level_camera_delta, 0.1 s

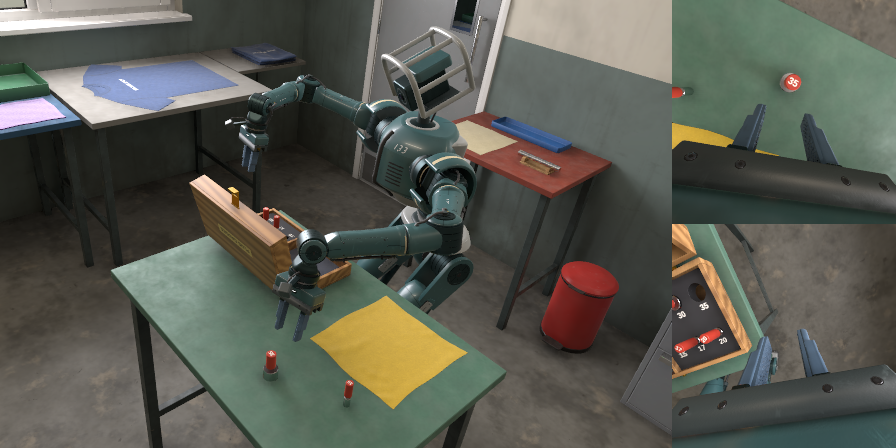R -209 827 1638, -15 98 -10, -56 0 83, 34. L -22 870 926, -17 96 -21, -78 0 63, 45. Base. Camera 988, 5 53 85, 100 -10 0

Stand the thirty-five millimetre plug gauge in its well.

R500500500 L477505470500499500500 B500500500
